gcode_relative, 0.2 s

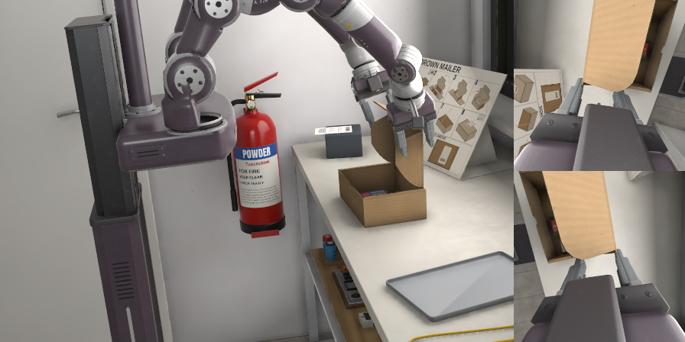R 551 -126 188, 21 37 -91, 97 1 22, 56. L 546 110 188, 22 -36 -91, -97 -3 -22, 56. Base. Camera 56 -1713 676, 8 95 -30, 99 -11 -10

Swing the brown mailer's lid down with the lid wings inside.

T1 G91 G1 X-1.2 Y5.6 Z0.1 A-1.6 B-2.7 C7.4 S42.5
T2 G91 G1 X-1.5 Y-4.4 Z1.2 A1.8 B-2.8 C-7.3 S42.2
